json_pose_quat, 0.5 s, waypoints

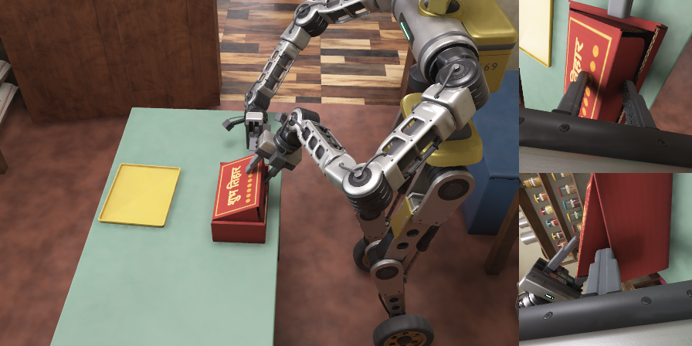R 479 13 86, 14 98 -16, -2 -16 -99, 0. L 469 100 116, 52 -7 -85, -84 12 -53, 45. Base. Camera 542 1165 1190, -5 -70 -71, -100 8 -1
{"right": {"position": [0.479, 0.013, 0.086], "rotation": [0.646, -0.760, 0.052, -0.046], "gripper": 0.000}, "left": {"position": [0.469, 0.100, 0.116], "rotation": [0.182, -0.632, 0.725, -0.206], "gripper": 0.045}, "base": [0.000, 0.000, 0.000]}

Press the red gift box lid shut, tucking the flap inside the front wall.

{"right": {"position": [0.479, 0.013, 0.084], "rotation": [0.643, -0.762, 0.052, -0.047]}, "left": {"position": [0.465, 0.100, 0.110], "rotation": [0.175, -0.633, 0.727, -0.200], "gripper": 0.044}}
